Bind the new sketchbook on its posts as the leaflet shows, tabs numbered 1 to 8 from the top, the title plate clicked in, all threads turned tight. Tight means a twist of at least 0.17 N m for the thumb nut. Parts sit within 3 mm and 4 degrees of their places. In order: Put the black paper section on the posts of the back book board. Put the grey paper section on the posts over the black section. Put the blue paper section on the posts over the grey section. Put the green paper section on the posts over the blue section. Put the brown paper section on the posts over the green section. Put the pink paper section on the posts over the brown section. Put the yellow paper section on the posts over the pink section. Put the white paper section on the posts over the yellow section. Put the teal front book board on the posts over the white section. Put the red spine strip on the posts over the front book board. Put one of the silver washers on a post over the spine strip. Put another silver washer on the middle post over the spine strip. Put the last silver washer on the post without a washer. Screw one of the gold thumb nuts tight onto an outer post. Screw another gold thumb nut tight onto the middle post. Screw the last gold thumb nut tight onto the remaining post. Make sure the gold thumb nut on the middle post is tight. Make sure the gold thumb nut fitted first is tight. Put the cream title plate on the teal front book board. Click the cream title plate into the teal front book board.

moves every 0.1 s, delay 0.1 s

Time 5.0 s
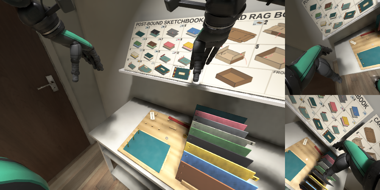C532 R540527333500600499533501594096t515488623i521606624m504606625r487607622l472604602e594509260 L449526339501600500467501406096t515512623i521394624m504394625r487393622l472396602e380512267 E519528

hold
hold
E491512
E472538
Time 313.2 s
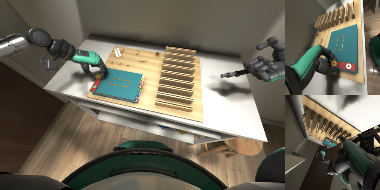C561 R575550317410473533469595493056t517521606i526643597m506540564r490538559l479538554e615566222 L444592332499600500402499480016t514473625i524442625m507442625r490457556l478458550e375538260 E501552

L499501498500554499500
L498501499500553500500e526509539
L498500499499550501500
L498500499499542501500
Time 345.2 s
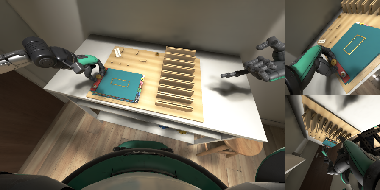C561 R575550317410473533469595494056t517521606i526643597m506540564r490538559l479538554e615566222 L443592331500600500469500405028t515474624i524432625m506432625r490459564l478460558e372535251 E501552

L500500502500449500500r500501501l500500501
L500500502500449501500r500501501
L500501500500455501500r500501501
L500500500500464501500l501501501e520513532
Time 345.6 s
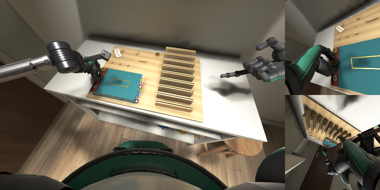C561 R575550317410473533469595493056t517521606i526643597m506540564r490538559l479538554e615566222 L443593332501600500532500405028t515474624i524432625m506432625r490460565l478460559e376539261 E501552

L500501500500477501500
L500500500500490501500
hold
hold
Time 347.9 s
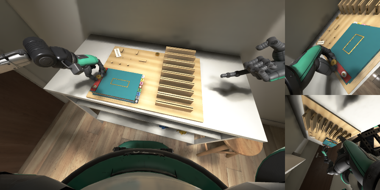C561 R575550317410473533469595493056t517521606i526643597m506540564r490538559l479538554e615566222 L443593331500600500437500423016t515469624i524438625m506438625r491459557l479460552e371534250 E501552

L500501498499543499500
L500501498499546499500e508505522
L499500498499550500500r500498499l500499499
L499500499499552500500
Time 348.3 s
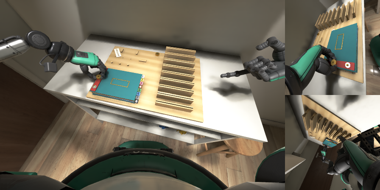C561 R575550317410473533469595493056t517521606i526643597m506540564r490538559l479538554e615566222 L442593332500600501403500478016t515469623i524438625m506438625r490458556l478458551e375536259 E501552

L499500499499552500500
L499500499499552500500
L498500499499550500500t500493498e527506538
L498500499499543500500t500494499i499505499m500506498
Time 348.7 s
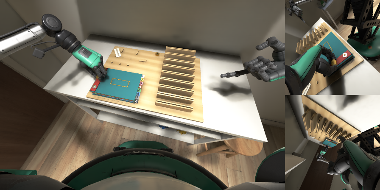C561 R575550317410473533469595493056t517521606i526643597m506540564r490538559l479538554e614566222 L443593331500600500413500550016t514469624i524438625m506438625r490457556l478458551e384541274 E501552

L498499500500534500500
L498499500500520501500t501492498
L498500500500508501500t502490497i499505498
Li499506498m500507497
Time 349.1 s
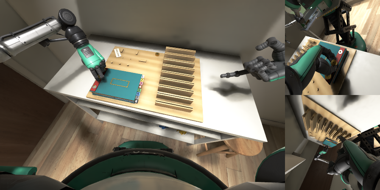C561 R575551317410473533469595493056t517521606i526643597m506540564r490538559l479538554e614566222 L443593332500600500434500575016t514469624i524438625m506437625r490457556l478458551e390542281 E501552

Lt502490497
Lt501492498i499505499m500506498
L498500499500498500500t501497499i500502499m500502499
L498500499500495500500t500501500i500499500m500499500
L499499499500486501500t500501500m500499500
L499499499500476501500t500502500i500498500m500498500
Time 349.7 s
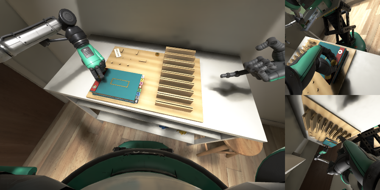C561 R575551317410473533469595493056t517521606i526643597m506540564r490538559l479538554e614566222 L442593331500600499431501572019t514470624i524437625m505436625r490457556l478458551e389542280 E501552

L500499499501464500500t500502500i500497500m500498500
L500498500501455500500t500503500i500496500m500497500e474492467
L500498500500450500500t500501500
L501499499500448499500i500499500m500499500
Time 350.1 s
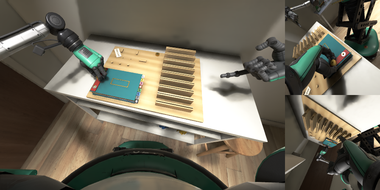C561 R575551317410473533469595493056t517521606i526643597m506540564r490538559l479538554e615566222 L442593331499600500407499536024t513473624i524434625m505433626r490457556l478458551e382540272 E501552

L501500499501448499500
L501499500501448500500
L502498500501451500500t501501500i500499500r500501502l500501501
L502498499501454499500
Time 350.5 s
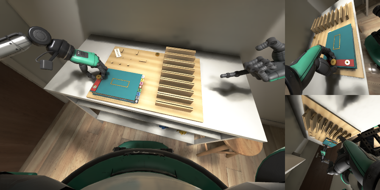C561 R575551317410473533469595493056t517521606i526643597m506540564r490538559l479538554e615566222 L442593332499600499407499464025t513473624i524433625m505432626r490457556l478458551e374536257 E501552

L501499499501455499500r500503503l501503503
L501499500501456500500r500502506l501502505
L501499500501455500500m501500499r500500504l501501504
L501499501501452500500r500500503e504505514
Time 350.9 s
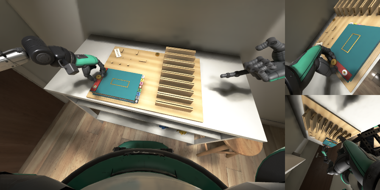C561 R575551317410473533469595494056t517521606i526643597m506540564r490538559l479538554e615566222 L442593331500600499455499411027t514474624i524432625m505432626r490460561l479461555e372534251 E501552

L500499501501450500500t501501501m501499500r500501503l500500502
L500499502501449501500r500501503
L500500501501452501500l500500502
L500501500500460501500r500500502
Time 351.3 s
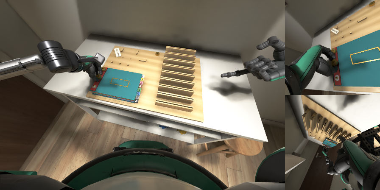C561 R575550316410473533469595493056t517521606i526643597m506540564r490538559l479538554e615566222 L442592331501600500516500401028t515475624i524432625m507432625r490460564l478461557e375537259 E501552

L500501500500471501500l501500502
L500500500500485501500
Ll500500501
hold
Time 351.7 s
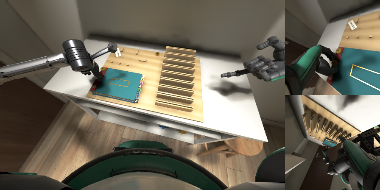C561 R575550316410473533469595493056t517521606i526643597m506540564r490538559l479538554e615566222 L442593331500600501556501417028t515475625i524432625m507431625r490460566l479461560e381542269 E501552

L500500499499500500500
hold
hold
Lt500494500i499504500m500505500
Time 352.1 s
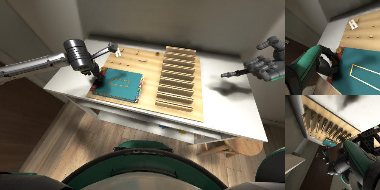C561 R575550316410473533469595493056t517521606i526643597m506540564r490538559l479538554e615566222 L443593331500600500557500417028t515475625i524432625m507431625r490460566l478461560e381543269 E501552

hold
L500500500t500494500i500504500m500505500
Lt500500499m500505500
Li500499500m500505500
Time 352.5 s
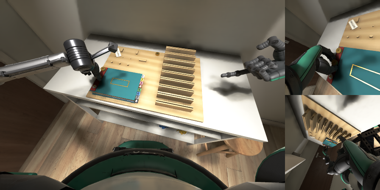C561 R575550317410473533469595493056t517521606i526643597m506540564r490538559l479538554e615566222 L443593331500600500556500417020t515472625i524436625m507438626r490460566l478461560e381543270 E501552

Lt500495499i499501500m500501499
Lt501489498i499504499m499502498r500499498l500500498
Lr500500497l501500497
L500500500500504500500t500492498i500503499r500500497
L500500501500514500500t500491498i500504499m500503499r500500497l501499497
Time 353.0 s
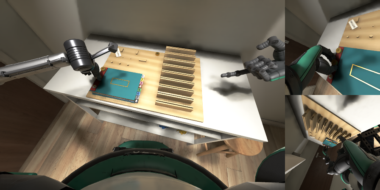C561 R575550317410473533469595493056t517521606i526643597m506540564r490538559l479538554e615566222 L443593331500600500555500416018t515470624i524436625m506438625r490460564l479461557e381542269 E501552

L500500501500527500500t500490498r500500497
L500500500500539499500t501488497i499505499m500504499r500500497l500500498e480482467
L500500500500547499500t501487497r500500497l500500498
L500500500500551499500t501486496i499506498m500505498l500500498
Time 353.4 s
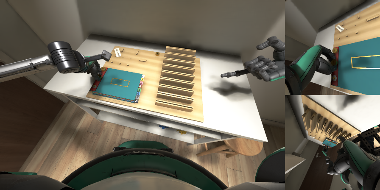C561 R575550317410473533469595494056t517521606i526643597m506540564r490538559l479538554e615566222 L443593331500600500516500401017t515469625i524436625m506438625r490460561l479460555e376539262 E501552

L500501501500551499500t501487496r500499497l500499498
L501500501500547499500l500499498
L501500500500544499500
L501500500500543499500r499499499l500499499
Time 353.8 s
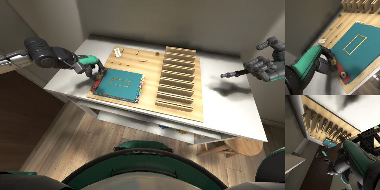C561 R575550317410473533469595493056t517521606i526643597m506540564r490538559l479538554e615566222 L442593332500600499442499419016t515469624i524437625m506438625r491459557l479459552e372533251 E501552

L501500500500543499500
L501500500500545499500
L501500500500548499500r500499499
L501500500500551500500e515509533
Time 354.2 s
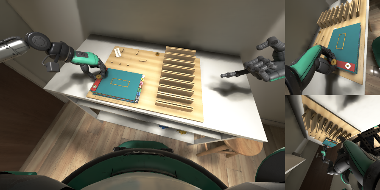C561 R575550317410473533469595493056t517521606i526643597m506540564r490538559l479538554e615566222 L442593332500600500404500471016t515469624i524437625m506438625r490458557l478458551e374536258 E501552

L501499500500552500500
L501499500500551500500
L501499500499551500500
L500499499500547500500e527504535
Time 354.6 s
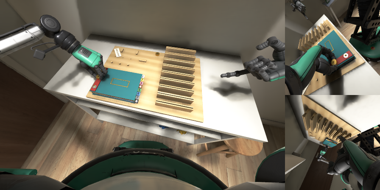C561 R575550317410473533469595493056t517521606i526643597m506540564r490538559l479538554e615566222 L443593332500600500410500543016t515469624i524437625m506438625r490458556l478458551e384540273 E501552

L500499499500539500500
L500499499500526501500
L500499499500512501500
hold
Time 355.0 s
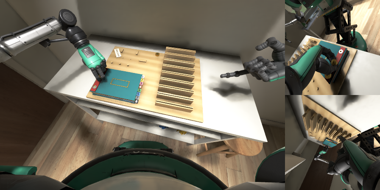C561 R575551317410473533469595493056t517521606i526643597m506540564r490538559l479538554e614566222 L443593332500600500434500575016t515469624i524437625m506438625r490458556l478458551e390541281 E501552

hold
L500499499500498500500t501490498i499505499m500504499
L500499499500495500500t500497499i500502499m500501499
L500499499500487500500t500501500i500499500m500499500
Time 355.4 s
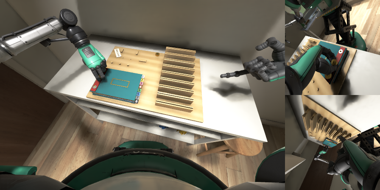C561 R575551317410473533469595493056t517521606i526643597m506540564r490538559l479538554e615566222 L443593332500600500431500573017t515469625i524436625m506438625r490458556l478458551e390541281 E501552

L500499499500477500500m500499500
L500498499500464500500t501501500i500498500m500498500e478494476
L500498499500454500500t501502500i500497500m500497500
L500498499500450500500t501503500i500496500m500496500
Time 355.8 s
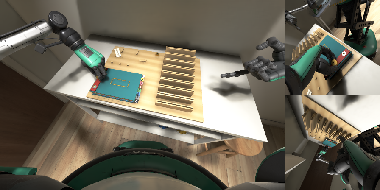C561 R575550316410473533469595493056t517521606i526643597m506540564r490538559l479538554e615566222 L443592332500600499406500533022t514472625i524434625m506436625r490458556l478458551e382539271 E501552

L500498499501449500500i500499500
L500500499501449500500t500502500r500500501l500500501
L500500500501450500500i499500500m500499500r500500503
L500500500500452500500r500501503l501502505
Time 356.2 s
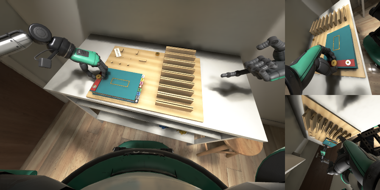C561 R575550317410473533469595494056t517521606i526643597m506540564r490538559l479538554e615566222 L443592332499600499408499461027t515475625i524433625m506433625r490458558l478458552e374535257 E501552

L500499500501454500500i500499500r500502507l500501503
L501499499501455500500r500501505l500501502
L501499499501456500500r500501504l501502503
L500500500500455500500r500500502
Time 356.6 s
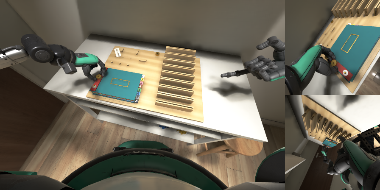C561 R575550317410473533469595494056t517521606i526643597m506540564r490538559l479538554e615566222 L443592331500600499450499413028t515475625i524432625m506432625r490460564l478461556e372533251 E501552

L500500501501452500500r500500502e506505516
L500500502501449500500l500500501
L499500502501449500500
L499501500500453501500l500499501
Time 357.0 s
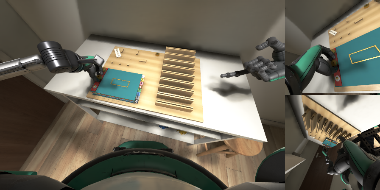C561 R575550317410473533469595494056t517521606i526643597m506540564r490538559l479538554e615566222 L443593332501600500510500400028t515475625i524432625m506432625r490460566l479462558e374536257 E501552

L500501500500460501500e520513535
L500501500500472501500
L499500500499486501500l500500501
L499500500499496501500
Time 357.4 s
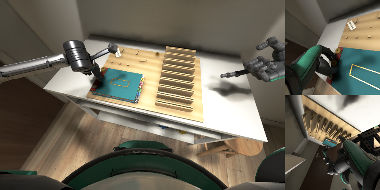C561 R575550317410473533469595493056t517521606i526643597m506540564r490538559l479538554e614566222 L443593331501600501557500418028t515475625i524432625m506432625r490460566l479461559e381542270 E501552

hold
L500500500
Lt500494499i500504500m501504500
hold
Lt500494500i500504500m500504500
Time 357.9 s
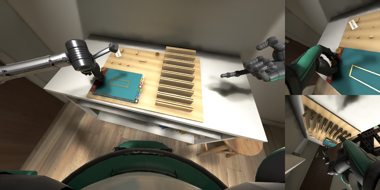C561 R575550317410473533469595493056t517521606i526643597m506540564r490538559l479538554e615566222 L443593332500600500557500418023t515472624i524434625m506434625r490460566l479461560e382542270 E501552

Lt500501500i500504500m500505500
Li500504500
Li500504500m500499500
Li500505500
Lt500495499i499500500m500503499
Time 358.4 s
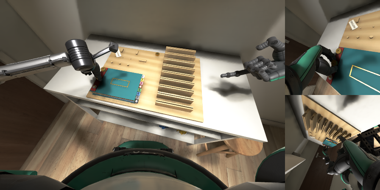C561 R575550317410473533469595493056t517521606i526643597m506540564r490538559l479538554e615566222 L443593332500600500557500418020t515473624i525440626m506436625r490460566l479461560e382542270 E501552

Lt501491499i499502499m500506499r500500498l500500498
Lt501493499m500505499r500500497l501500497
L500500499500505500500t500493499i499504499r500500497
L500500499500515500500t500492498m499505498r500500497l501499497
L500500499500528500500r500500497
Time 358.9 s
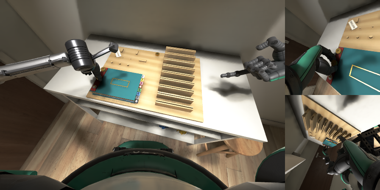C561 R575550317410473533469595493056t517521606i526643597m506540564r490538559l479538554e615566222 L443593331500600500553500415018t515471625i524439626m507438626r490460563l479461557e380541268 E501552

L500500499500540500500t500491497i499505498m500506498r500500497l500500498
L500501499499548499500t500489497i499506498r500500497l500500498
L500501498499551499500t500488497m500507498l500500498
L499500498500550499500m499507497r500499497l500499498
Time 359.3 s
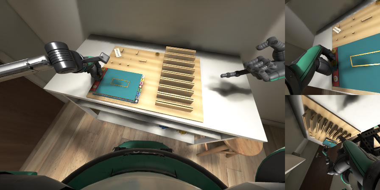C561 R575550317410473533469595493056t517521606i526643597m506540564r490538559l479538554e615566222 L443593332500600499496499400017t516470624i523439625m507438626r490460559l479460554e373535255 E501552

L499500498500547499500t499489497i499507498l500499498
L499501499500544499500t499490497
L499501499500543499500m500508497r499499499l500499499
L499500499500543499500
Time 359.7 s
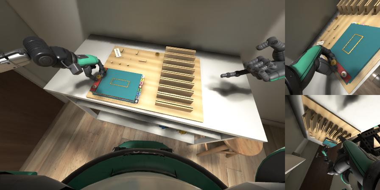C561 R575550317410473533469595493056t517521606i526643597m506540564r490538559l479538554e614566222 L443593331499600500435500424017t515470624i524439625m506438625r490459557l478459552e372534251 E501552

L498500499499545499500
L498500499499549500500r500498499e510506526
L498500499499551500500
L498500500499552499500
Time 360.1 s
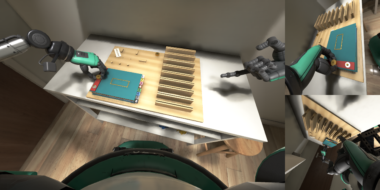C561 R575550317410473533469595493056t517521606i526643597m506540564r490538559l479538554e614566222 L442593332499600500402499480017t515470624i524438625m506438626r490457556l478459551e376536261 E501552

L498500500499552499500
L498500500499551500500e526507539
L498499501499546501500
L498499501499538501500t498490497
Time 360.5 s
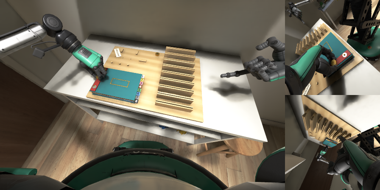C561 R575550317410473533469595493056t517521606i526643597m506540564r490538559l479538554e614566222 L443593331500600500414500551017t515470624i524438626m506438626r490457556l478458551e386540277 E501552

L498499500500525500500
L498499500500511500500
hold
hold
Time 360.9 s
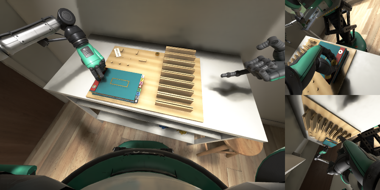C561 R575550317410473533469595493056t517521606i526643597m506540564r490538559l479538554e614566222 L443593332501600500433501574017t516470624i524438626m506438625r490457556l478458551e389540281 E501552

Lt496490497i499507498
L498499500500498501500t498495499i500503499m500503499
L498499500500495501500t500501500i500499500m500499500
L498499500500487500500
L499499500500476500500t500502500i500499500m500499500
